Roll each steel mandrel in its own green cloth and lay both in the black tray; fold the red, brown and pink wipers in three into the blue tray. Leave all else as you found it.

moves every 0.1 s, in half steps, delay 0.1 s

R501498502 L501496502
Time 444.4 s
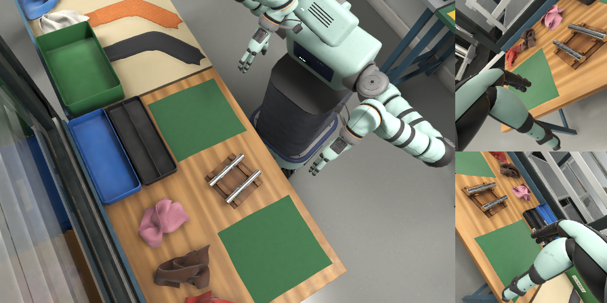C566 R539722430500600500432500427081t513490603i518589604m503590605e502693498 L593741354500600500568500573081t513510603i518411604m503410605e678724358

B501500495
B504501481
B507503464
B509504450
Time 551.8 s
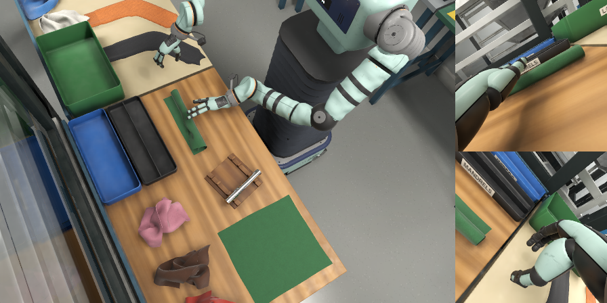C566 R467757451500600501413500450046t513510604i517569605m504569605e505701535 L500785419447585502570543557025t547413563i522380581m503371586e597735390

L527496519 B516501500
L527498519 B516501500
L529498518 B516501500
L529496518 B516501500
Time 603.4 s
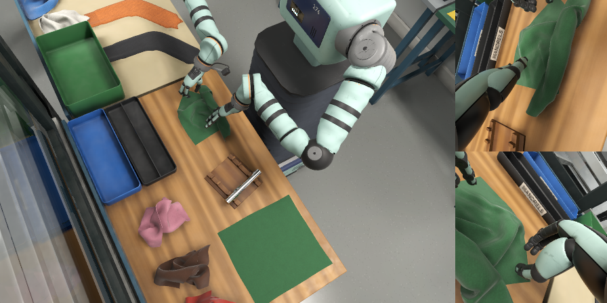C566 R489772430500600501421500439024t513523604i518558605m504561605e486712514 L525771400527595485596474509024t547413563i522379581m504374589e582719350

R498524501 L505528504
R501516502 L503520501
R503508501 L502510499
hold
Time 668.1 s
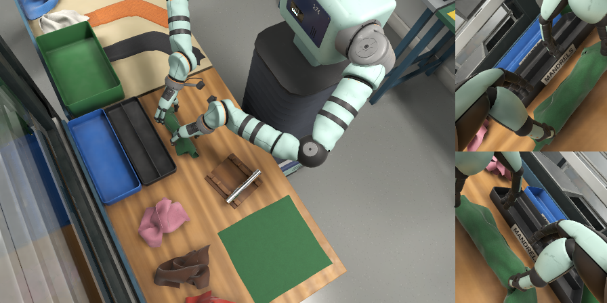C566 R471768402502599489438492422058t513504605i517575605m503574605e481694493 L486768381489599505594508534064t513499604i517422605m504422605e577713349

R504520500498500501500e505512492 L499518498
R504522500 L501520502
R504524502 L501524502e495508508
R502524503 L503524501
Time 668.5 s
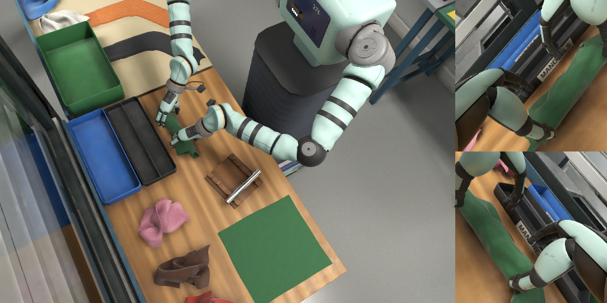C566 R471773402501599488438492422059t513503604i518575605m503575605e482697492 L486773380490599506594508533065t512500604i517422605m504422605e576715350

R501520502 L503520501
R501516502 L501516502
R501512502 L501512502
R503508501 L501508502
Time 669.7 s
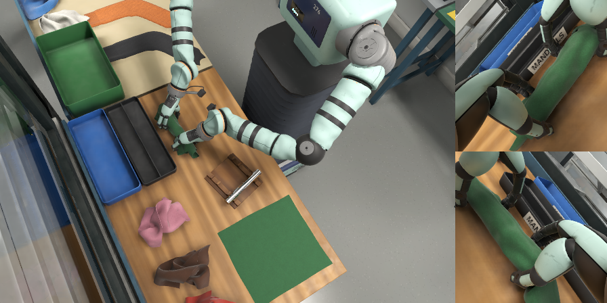C566 R472780402501599489438492422044t513513604i518568605m503571605e484702491 L486780381490599506594507533051t513492605i517430606m504426605e576717352

R503500501m500491499 Lt501480496i500513498m500510499
Rt500506499m500493500 L504500502i500511498m500510499
R504496502499500498500t500502500m500496500 L504498502t500493498m500508499
Rt499498501i500497500m500499501 Lt500499500i500503499m500503500
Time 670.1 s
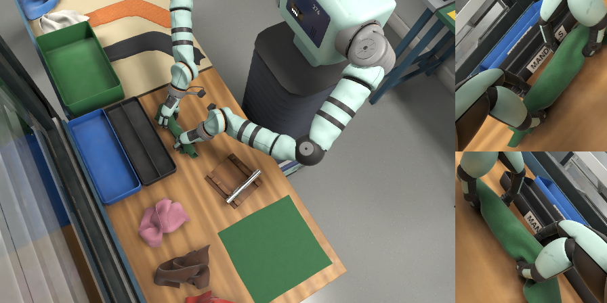C566 R472780402502599488438492422024t514524603i518561605m503562604e484702491 L487780381490599505594508534025t514476603i517439605m504437604e577718352

R502498503500500500500t499495501i500500501m500501500 L504498502t499505501i500499500m500499501
Rt499492501i500502500m500502500 L505498504t499508501i500497500m500498501
Rt499491501i500502500m500502500 Lt499509502i500497501m500498501
Rt499491501i500502500 Lt499510502
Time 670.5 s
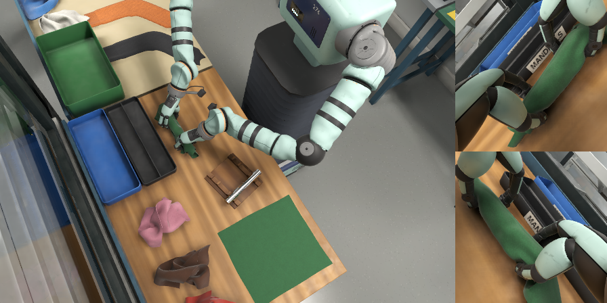C566 R472780403502599488438492422028t513521604i518562605m503562605e484702491 L487780381490599505594508534029t513479603i517437605m504437605e577718352

Rt499494501i500499500m500499501 L503500501t500505501i500502500m500502500
Rt499498501m500500501 Lt500496500
Rt500506499i500495499m500498499 Lt500502500
Rt501512498i500492499m500496499
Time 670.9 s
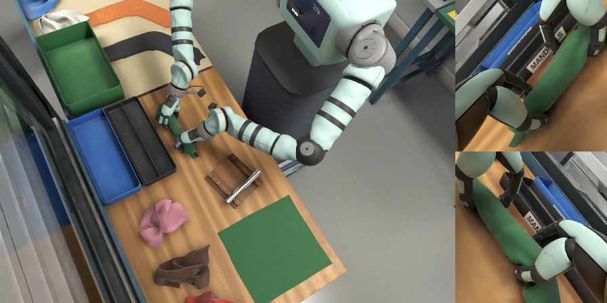C566 R472780403502599488438492422031t513518604i518562605m503563606e484702491 L487780381490599505594508534031t513481604i517438605m504438605e577718352

Rt501514497i500491498m500496499 Lt499500500i500502500m500503500
Rt501518495i500488497m500494499 Lt500497500m500501500
Rt501516495 Lt501488498i500507499m500503499
Rt500513496i499489497 Lt502480494i500512497m500506498
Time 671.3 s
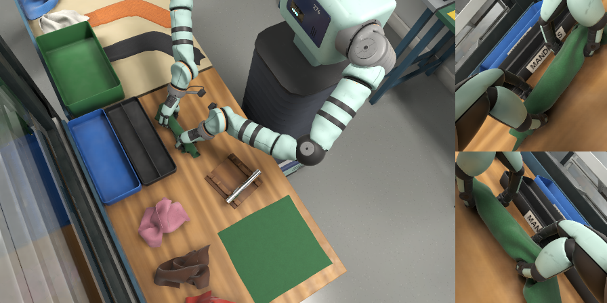C566 R472780403502599488438492422020t514526603i518560605m503557604e484702491 L487780381490599505594508534028t513481604i517440605m504440605e577718352

Rt500506499i499492499m500499500 Lt502479494i500512497m500507498
Rt499502500i500494499m500501500 Li500512497
R503498501t500510497i500488497m500498499 Lt501482494i500513497m500504499
Rt500516495i500484496m501495499 Li500514496m500504499
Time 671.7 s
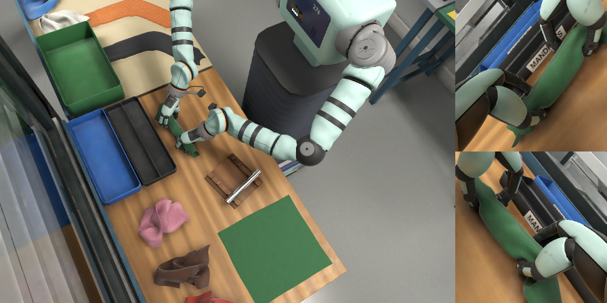C566 R472780403502599488438492422020t514526603i517560605m503557604e484702491 L487780381490599505594508534019t515474603i518441605m504444604e577718352

Rt500517494 Lt500484494m500504499
Lm500504499
Rt500517494i500485496m500496499 Li499513497
Rt500517494 Lt500485495i499514497
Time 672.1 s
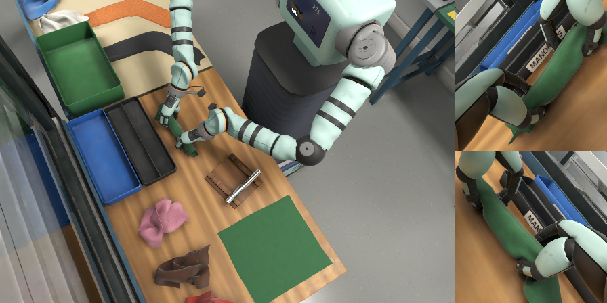C566 R472780403502599488438492422017t515527603i517558605m504555604e484702491 L487780381490599505594508534015t515471603i518442605m503446603e577718352

Ri500484496
Rt500518494 Lm500504499
Rm500496499 Lt500484494i500514496
Ri500484495
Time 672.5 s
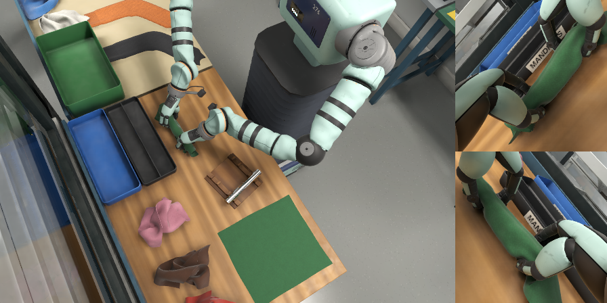C566 R472780403502599488438492422016t515528603i517558606m504554604e484702491 L487780381490599505594508534014t515471603i517443605m503446603e577718352

Rm500495499 Lm500504499
Rt500518493m500495498
Ri500484495
hold
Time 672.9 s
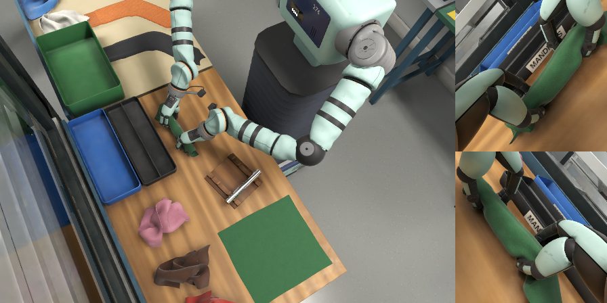C566 R472780403502599488438492422014t515528603i517557605m503553604e484702491 L487780381490599505594508534014t515471603i517443605m503447604e577718352

Lm501504499
hold
hold
Lm500504499
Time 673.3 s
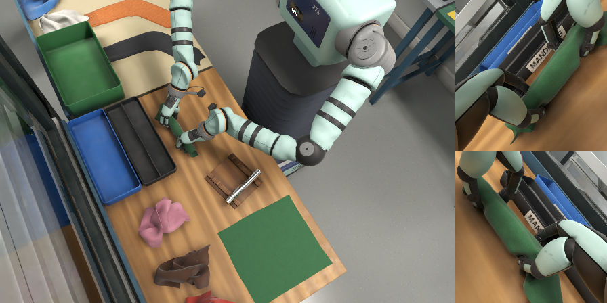C566 R472781403502599488438492422008t516532602i518554605m504549603e484702491 L487780381490599505594508534013t515471603i517444605m504447604e577718352

Ri499486496
Li500513496
Lt500483494
hold
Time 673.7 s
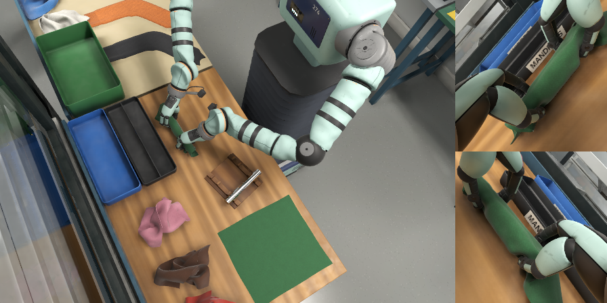C566 R472781403502599488438492422007t515532602i517554605m504549603e484702491 L487780381490599505594508534013t515471603i518444605m504447604e577718352

R501492502m500499500 L504494502
R501488502 L503490501
R503486501t500515495 L501486502i499514496m500505499
R504484502 L501484502
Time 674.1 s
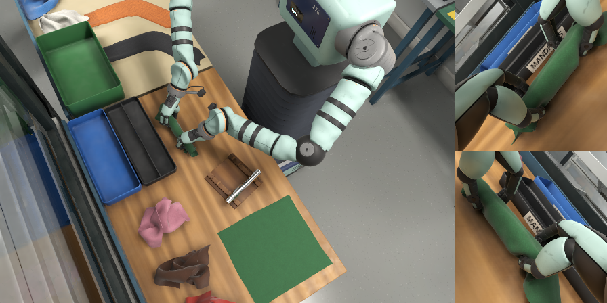C566 R472780403502599488438492422007t515532602i517554605m504549603e484702491 L487780381490599505594508534012t515471603i518444605m504447604e577718352

R504482502t500515494 L504480502
R502480503t500516494i500486496m500499500 L504478502
R501480502 L501480502t500482493
R503482501 L501482502
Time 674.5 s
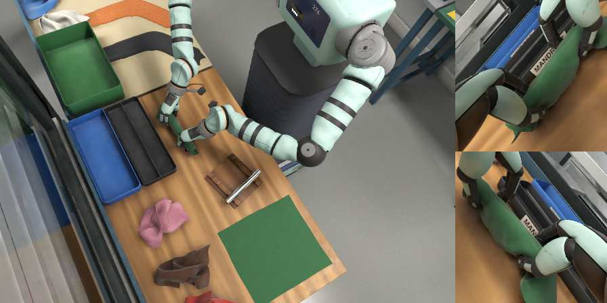C566 R472776403502599488438492422006t516533603i517554605m504549603e483700492 L487776381490599505594508534012t515471603i517444605m503448604e577717351

R503484501i500484495m500499500 L503482501
R503486501 L503486501
L501490502
Rm500499499
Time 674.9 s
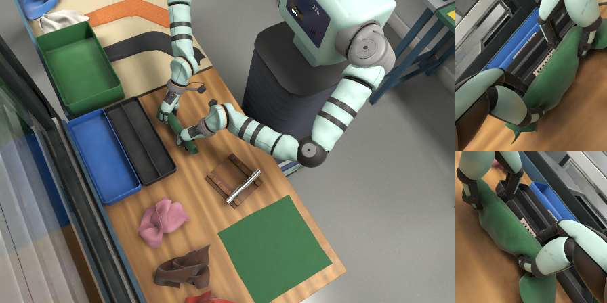C566 R472774402502599488438492422006t515532603i516554605m504548603e482698492 L487774381490599505594508534012t515471603i517444605m503448604e577716350

R502496503i501485495
hold
Rm500499500
hold
hold
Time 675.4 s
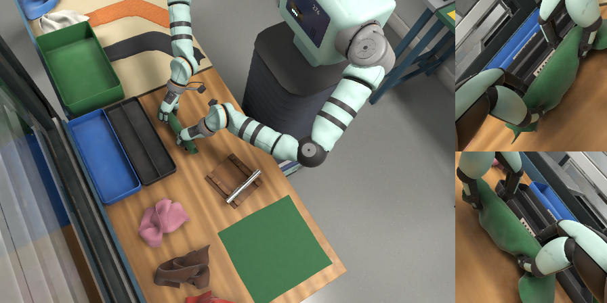C566 R472774403502599488438492422006t516532603i517554605m503548603e482698493 L487774381490599505594508534012t515471603i517444605m503448604e577716350

hold
hold
hold
hold
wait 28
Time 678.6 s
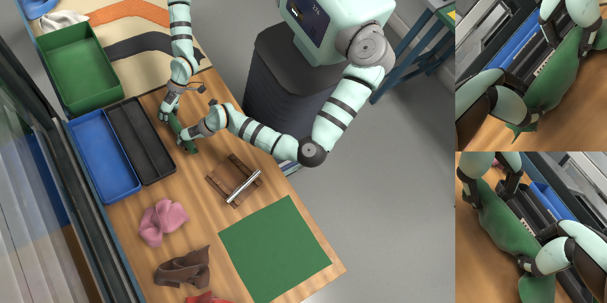C566 R472774403502599488438492422006t516532603i517553605m503548603e482698493 L487774381490599505594508534012t515471603i517444605m503448604e577716350

hold
hold
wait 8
R503488501 L501488502
R501482502 L501482502
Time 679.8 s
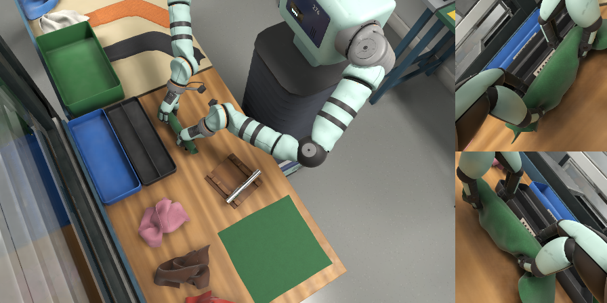C566 R472774403502599488438492422006t516532603i517553605m503548603e482698493 L487774381490599505594508534012t515471603i517444605m503448604e577716350

R501474502 L498474501
R500468500 L497468499e491480493
R497466499499500503500 L496466500499502503500e491478493
R493468500 L491466501
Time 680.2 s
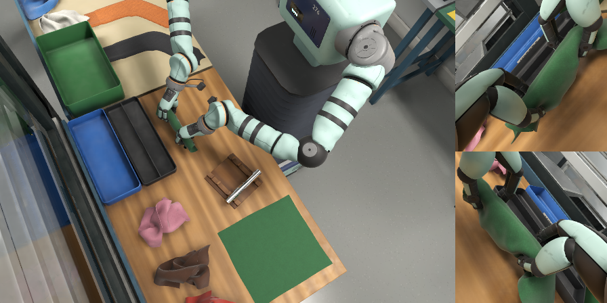C566 R471769402502599488438492422006t516532603i517553605m503548603e481695493 L487769381489599505594508534012t515471603i517445605m503448604e577713349

R490470499498500504500 L487468498498502504500
R486474497496500505500 L484472496496502505500
R481478495497502507500 L477476493496504505500
R475480494497502507500e499490491 L472480491496504505500
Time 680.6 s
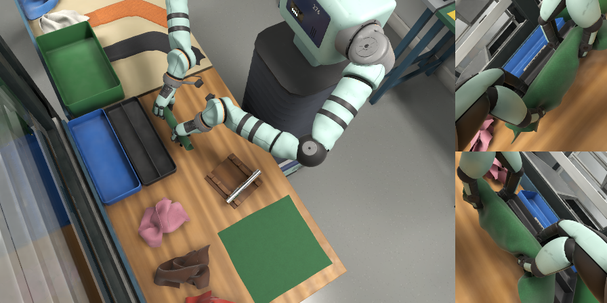C566 R468764402499599486437489423006t516532603i517553605m503548603e481692494 L483764380486599503594512532012t515471603i517444605m503448604e575710349

R472484491495502508500e501492490 L469482491495504508500i500514495
R470488492495502508500e501500490 L466484490495504508500
R472488491497502507500 L466490490495504508500
R472492491496502505500 L469494491497504507500i501514496
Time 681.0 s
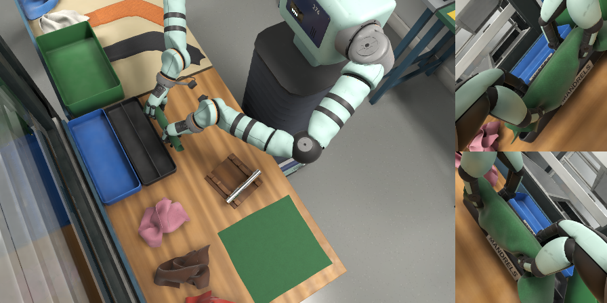C566 R461761399494598484436483425006t516532603i517553605m503548603e481691493 L475761377482598501594517529011t515471603i516445605m503449604e572709350

R469496491496502505500 L466494490497504507500
R467498492497502507500 L463496489497504507500
R469498491497502507500 L466498490496504505500
R472500491496502505500 L469500491496502505500
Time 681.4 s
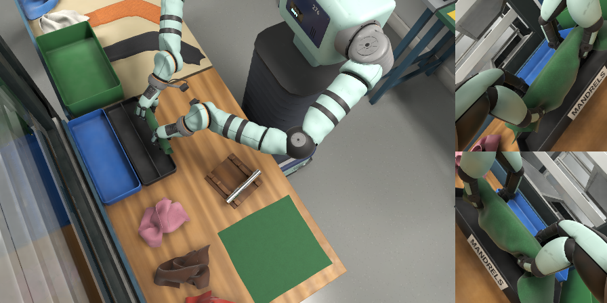C566 R453761397490598481435479427006t516532603i517553605m503548603e481692490 L467762375478598499594521526011t516471603i517445605m503449604e567708353

R479502492496502505500 L477500493496502505500
R485506495499500505500 L484502493496502505500
R491512496499500505500 L491510496498502504500
R496518498 L495518499498502504500
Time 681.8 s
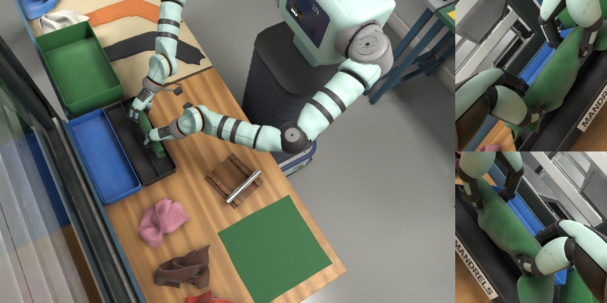C566 R448763395486597480434476429006t516532603i517553605m503548603e483695488 L461763372475597497594525525011t516471603i518445605m503449604e564709357

R502516499 L498516501
R503512501 L501510502m500504498
R503504501498498501500
hold
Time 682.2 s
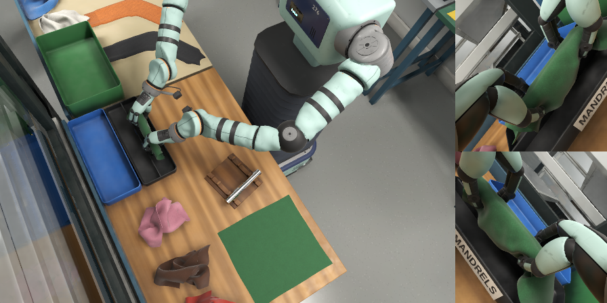C566 R447768395485597479434475429006t516532603i517553605m503547603e484699486 L460767372474597497594526524011t516471603i518445605m503449604e563711359

hold
L504496502
hold
hold
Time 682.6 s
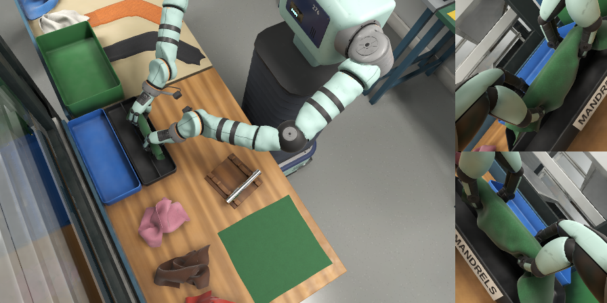C566 R447768395485597479435474429006t516532603i517553605m503547603e484699487 L461768372474597496593526524011t516471603i518445605m503449604e563711359

hold
hold
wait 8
R504496502501500502500
hold
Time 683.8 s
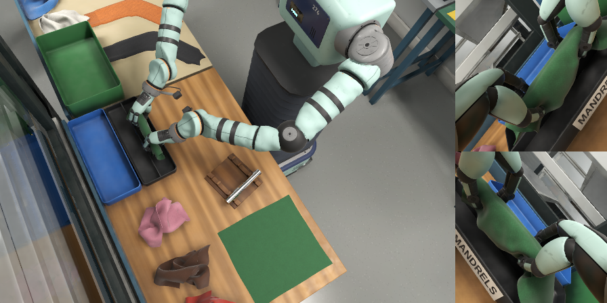C566 R447768395485597479435474429006t516532603i517553605m503547603e484699487 L461768372474597496593526524011t516471603i518445605m503449604e563711359

hold
hold
hold
hold
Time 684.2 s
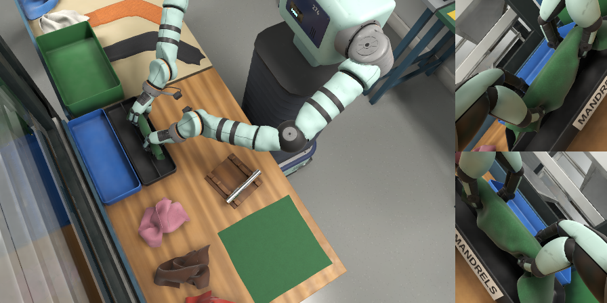C566 R447768395485597479434474429006t516532603i517553605m503547603e484700487 L461768372474597496593526524011t516471603i518445605m503449604e563711359

hold
hold
hold
hold
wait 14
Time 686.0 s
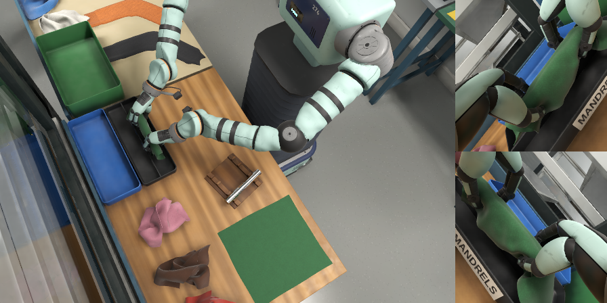C566 R447768395485597479434474429006t516532603i517553605m503547603e484700487 L461768372474597496594526524011t516471603i518445605m503449604e563711359

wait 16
R505496501
R505498501 L504496502
R505500501 L504500502
R505502501 L504502502
R507504503 L505504504
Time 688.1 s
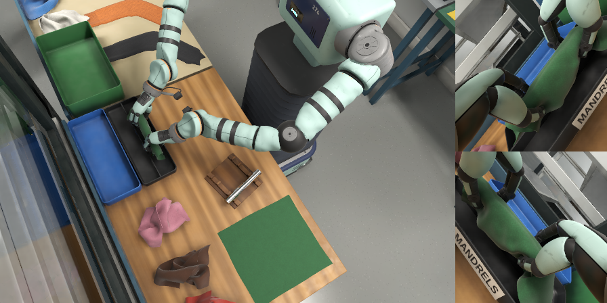C566 R447768395485597479434474429006t516532603i517553605m503547603e485700487 L461768372474597496593526524011t516471603i518445605m503449604e563712359

R507506503 L506504506
R508506502 L505504504
R508504502 L505504504
R507506503 L505506504e494498506
